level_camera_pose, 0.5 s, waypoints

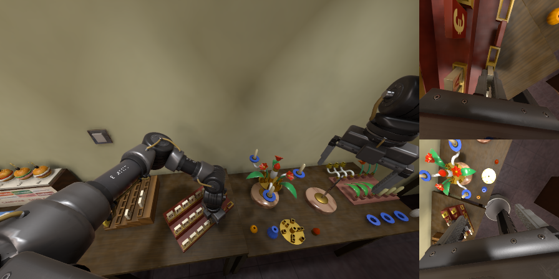R 372 307 239, 0 100 0, 65 0 -76, 110. L 16 719 291, 0 100 0, 64 0 -77, 10. Camera 773, 0 62 78, 100 0 0
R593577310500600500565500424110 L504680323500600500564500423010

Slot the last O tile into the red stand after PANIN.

L504679323500600500564500423031
